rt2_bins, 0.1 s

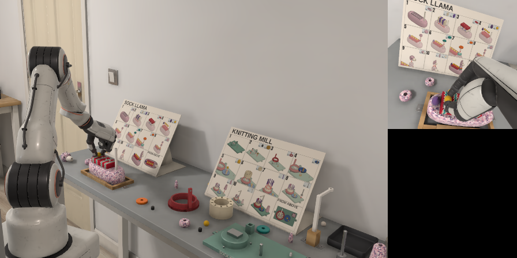R 737 285 927, 20 27 -94, 81 -59 0, 4, tips 21 48 177, 22 81 179, 9 64 90, -14 60 80, -31 59 73. Base. Camera -669 -732 1552, 89 36 -29, 39 -92 3

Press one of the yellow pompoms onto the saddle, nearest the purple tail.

0 128 128 128 128 128 128 247 127 118 131 126 138 131 128 128 128 128 128 128 128 128 128 128 128 128
